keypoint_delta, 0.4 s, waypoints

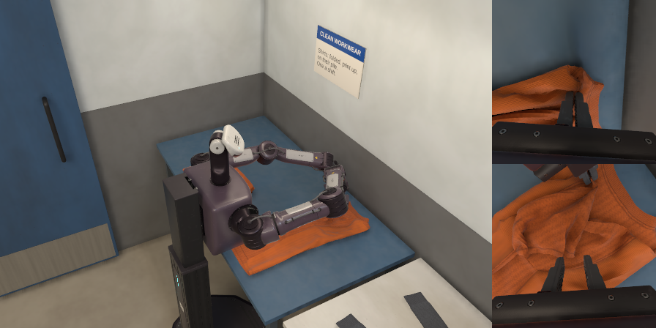R 392 1361 1490, 4 98 21, 98 0 -17, 29. L 457 1416 1630, 32 94 -12, 94 -30 14, 3. Base. Camera 2237, -1 58 81, 100 1 0

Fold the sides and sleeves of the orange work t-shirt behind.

R498539508503499506502499500 L500503500505499500497502498 B500500500
